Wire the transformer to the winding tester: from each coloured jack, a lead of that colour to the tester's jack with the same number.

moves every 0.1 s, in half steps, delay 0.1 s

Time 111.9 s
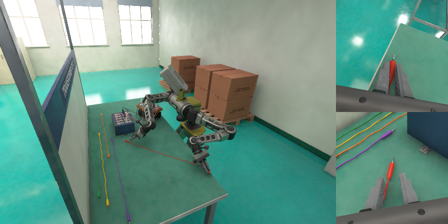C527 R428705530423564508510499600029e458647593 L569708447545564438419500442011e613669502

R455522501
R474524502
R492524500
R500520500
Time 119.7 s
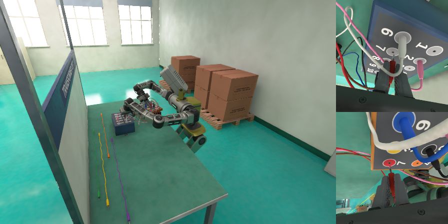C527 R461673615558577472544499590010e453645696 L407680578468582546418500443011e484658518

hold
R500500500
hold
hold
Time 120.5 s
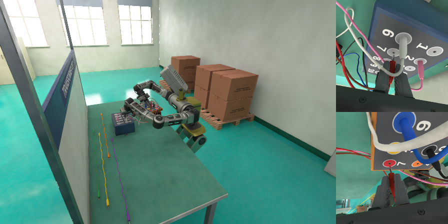C527 R461674615558577472544500590010e453645697 L408680578468582546418499443011e485658518

R500508500 L500508500
R500510500 L500510500
R500512500 L500512500
R500512500 L500514500
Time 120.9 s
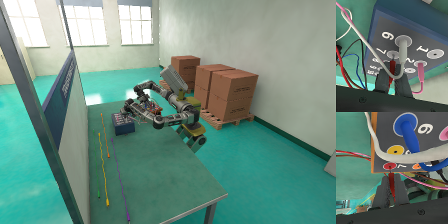C527 R461675615558577472544500590010e453646697 L408681578468582546418500443011e485659517

R500510500 L500516500500500498500
R498512500 L500520500
L500522500
hold
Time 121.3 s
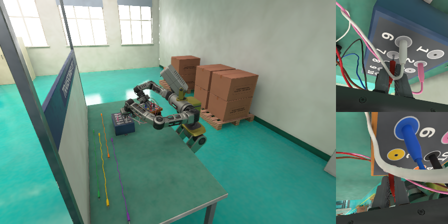C527 R461677615558577472544500590010e453647697 L408682578467582547418499443011e485659517

hold
L498508500
L498496500
L499494502
hold
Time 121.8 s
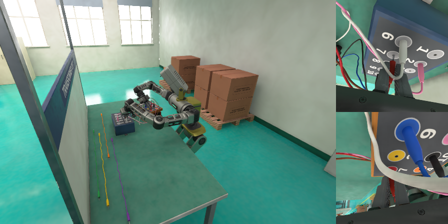C527 R461678615558577472544500590010e453647697 L408682578468582547418500443011e485659518

R500504500500500502500
hold
L499502502
L498504500
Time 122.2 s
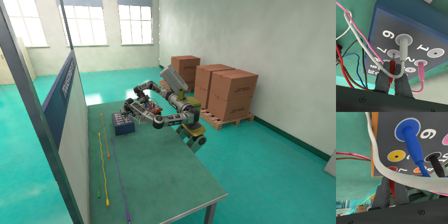C527 R461678615558577472544500590010e454647697 L408681578468583546418500443011e484658518

L500506500
L500510500
L500514500
L500516498
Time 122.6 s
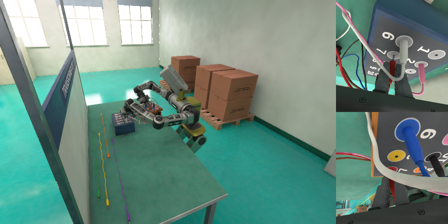C527 R461678615558577472544500590010e454647697 L408682578468583546418500443011e484659518

L500512498
hold
hold
R498508500 L501516498
R498516500502500501500 L501524498497500497500
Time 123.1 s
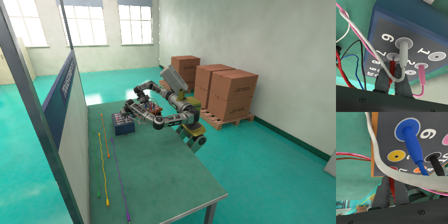C527 R461678615557577472544500590010e454647697 L408683578467582547418500443011e485660518

R496526501503500503500 L503534495
R497532503503500505500 L503540495495500495500
R495532503 L503542495
R495528503 L503542495496502491500
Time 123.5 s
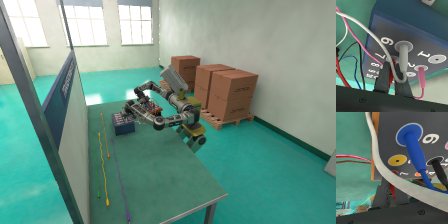C527 R461680615557577472544501590011e454648697 L408685578466582546418498443011e485661517

R494530501
hold
hold
hold
L503538495495500487500
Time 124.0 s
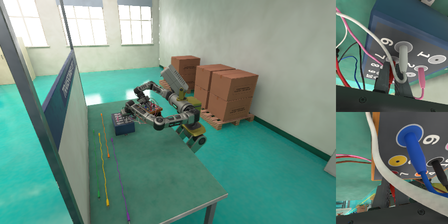C527 R461680615557577471544501590011e454648697 L408685578466582546418498443011e485661517

L502536493494500483500
L502536493499502486500
L504536493502502491500
L504538493498500492500
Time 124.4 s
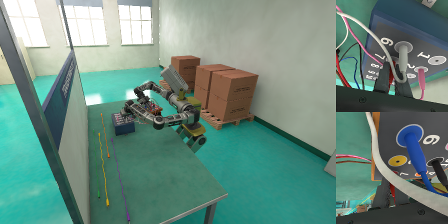C527 R461680615557577471544501590011e454648697 L408685578468583546418500443011e484661518

L502540493495500489500
L502542493
hold
hold
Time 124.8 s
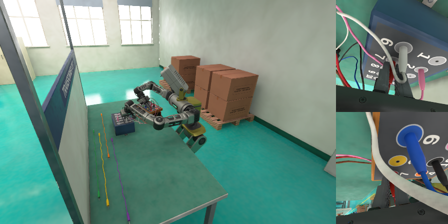C527 R461680615557577471544501590011e454648697 L408685578468583546418500443011e485661518

L502538493493500489500
L503536495
L502536493498500492500
L504536493501500496500
L504542493498500492500
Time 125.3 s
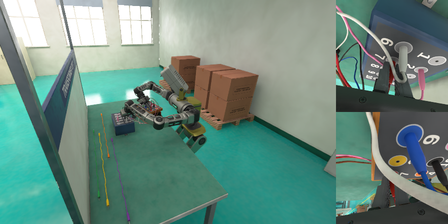C527 R461680615557577471544501590011e454648697 L408685578468583546418500443011e485661518

L504546493495502489500
L504546493493502487500
hold
hold
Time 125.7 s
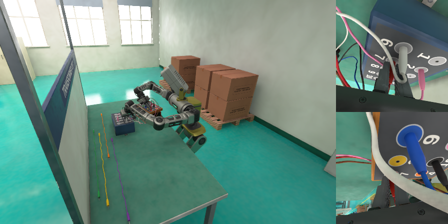C527 R461680615557577471544501590011e454648697 L408685578468582546418500443011e485661518

L504542493
hold
hold
hold
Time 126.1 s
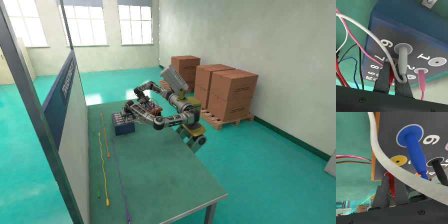C527 R461680615557577471544501590011e454648697 L408686578468583545418500443011e485661518

hold
hold
hold
R498518500505500503500 L501524496499500496500
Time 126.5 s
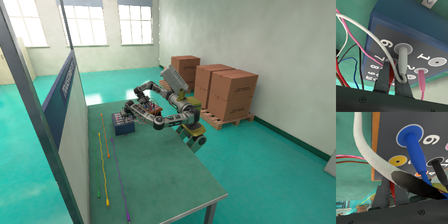C527 R461680615557577471544501590011e454648697 L408686578468583545418500443011e485661518

R500508500502498501500 L500508500502500500500
R500502500502498500500 L500502500
R502498500 L500498500
L500496500504500501500
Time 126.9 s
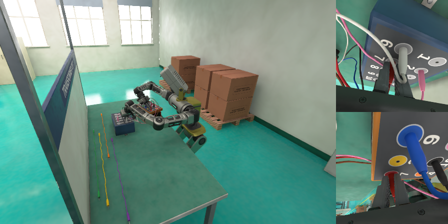C527 R461680615558577472543500590011e453648697 L408686578468583545418499443011e485661518

R502496500
hold
hold
R500500500500500500514 L498500499502500501513
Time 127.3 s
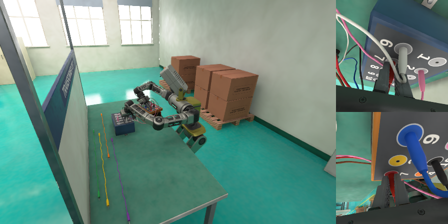C527 R461680615557577473543500590010e453648697 L408686578469584545418500443011e485661518

R500502502 L497504497500500500500
R499504502
R496500501 L499506494
R487476505 L505480486e503484487
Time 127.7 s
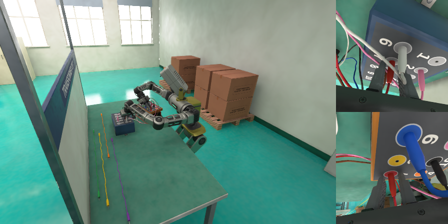C527 R461680615557577473543500590024e453648697 L408686578469584545418500443024e484661519

R474448511 L513452476
R455422519505502503500e497466486 L518418467496500501500
R440410525510504508500 L521400460492502502500
R432422525516508517500 L512402450483508504500
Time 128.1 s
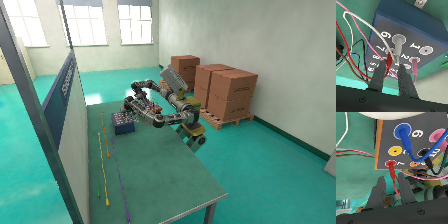C527 R453667618556579474544498590024e453644696 L410673573468584544418499443024e486655516

R429446522524512523500 L500418440471512507500
R429466522528514528500 L490446428463516509500
R431474521528514528500 L486470417461518510500
R433478519526514529500e497462472 L484488409461518508500
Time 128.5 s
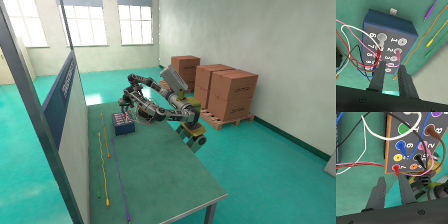C527 R439656623539591484553492585024e451636690 L410657559467590528413483453024e487641517

R433480519524516531500e506454476 L483492407459518508500
R433482521524516531500e511452479 L482496403459518508500
R431484521522516532500e509458479 L482500402460518506500
R431492519522516532500e512460481 L482504403459518502500
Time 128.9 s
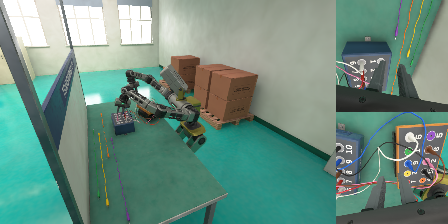C527 R426651627521598496563490577024e451627684 L407656541464593508410468471024e489636518

R431498519520516532500e514462482 L483506407459518502500
R434502518518516531500e515468486 L485512415459518500500
R440506517515514529500e508480490 L486522419459518500500
R454508514512510524500 L485534432458518498500
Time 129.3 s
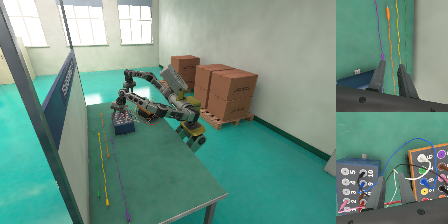C527 R412650631498600509573495568024e454619680 L404657521463592486408462493024e489634517

R469506510508506517500 L487544439458518496500
R484504504504504507500 L491554449460516496500
R496502501 L493564456460516496500
L494574467459516494500
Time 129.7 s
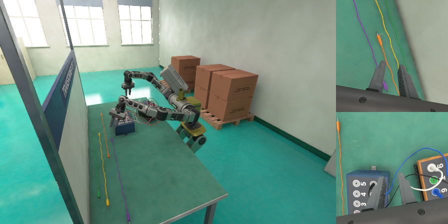C527 R404651633487598516578500563024e454618679 L401668506462584461408467519024e490639513

L494584475459514492500e498532490
L497592480458514490500e493532498
L498596484460514489500
L497594488462512489500
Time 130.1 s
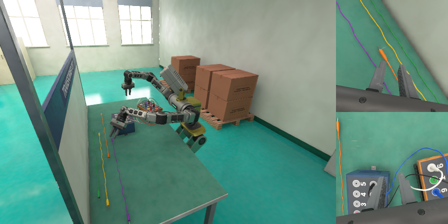C527 R404652633487598516577500563024e454618679 L400686501462571441409482538024e490646510

L497584488467510490500
L498564492473506492500
L500542494482504494500
L501520498491502496500
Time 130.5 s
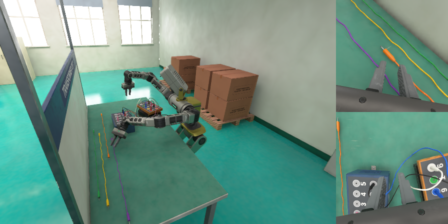C527 R404651633487598516577500563024e454618679 L399702499462559428411498546024e487655513

hold
L500500500
hold
L500502498500500500520
L494504485500498500500
